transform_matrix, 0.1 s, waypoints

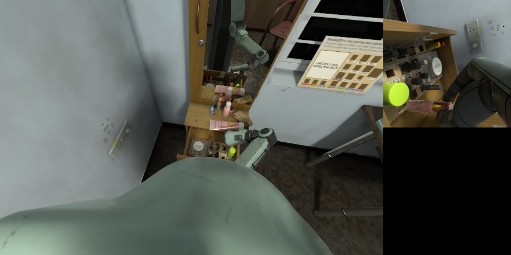R 569 -94 154, 53 21 -82, -37 93 -1, 8, tips 19 37 148, 21 74 150, 8 54 76, -14 51 67. Base. Camera 96 16 1005, 50 13 -86, 25 -97 0
matrix: -0.764 -0.373 0.527 0.569 -0.311 0.928 0.206 -0.094 -0.565 -0.006 -0.825 0.154; gripper: 0.008; thumb: 0.019 0.037 0.148; index: 0.021 0.074 0.150; middle: 0.008 0.054 0.076; ring: -0.014 0.051 0.067
base: 0.000 0.000 0.000

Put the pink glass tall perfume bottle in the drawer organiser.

matrix: -0.753 -0.396 0.526 0.567 -0.326 0.918 0.224 -0.098 -0.572 -0.003 -0.820 0.137; gripper: 0.000; thumb: 0.020 0.050 0.145; index: 0.023 0.061 0.146
